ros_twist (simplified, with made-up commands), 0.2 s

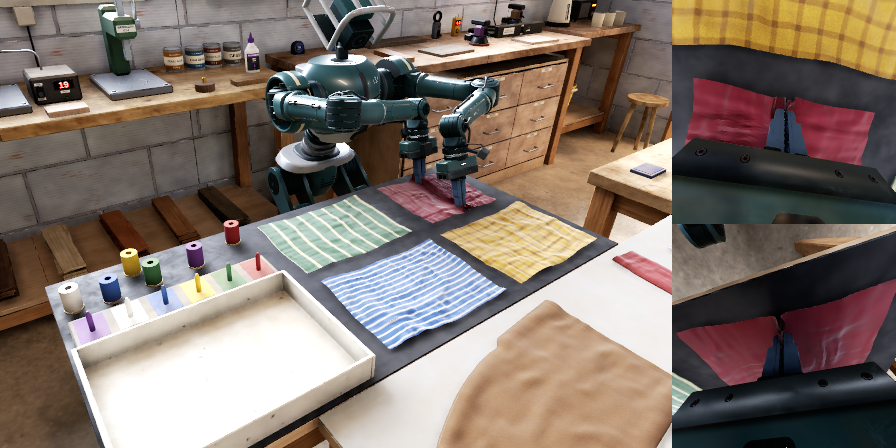R 365 51 21, 24 -2 -97, 6 100 -1, 2. L 534 40 21, 31 -2 -95, -7 -100 0, 3. Base. Camera 1316 -977 651, -69 52 -50, 59 81 2

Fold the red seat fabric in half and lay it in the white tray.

right_twist: {linear: {x: -0.003, y: -0.001, z: 0.065}, angular: {x: 0.00, y: 0.00, z: 0.00}}
right_gripper: {position: 0.001}
left_twist: {linear: {x: 0.001, y: 0.002, z: 0.067}, angular: {x: 0.00, y: 0.00, z: 0.00}}
left_gripper: {position: 0.001}
cmd_vel: {linear: {x: 0.000, y: 0.000}, angular: {z: 0.00}}
